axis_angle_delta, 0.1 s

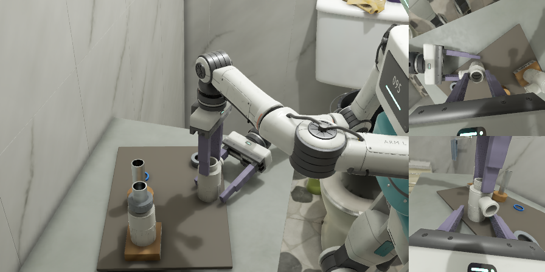R 535 -13 30, 65 69 -31, 73 -69 0, 77. L 541 -7 117, 1 0 -100, 43 90 0, 52. Base. Camera 558 913 852, 0 -81 -58, -100 -1 2

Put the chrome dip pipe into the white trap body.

right position: -2.7 -2.8 1.3; rotation: 0.60 0.19 0.78 0.1
left position: 0.0 0.0 0.2; rotation: 0.00 0.00 1.00 26.5
base: 0.0 0.0 0.0
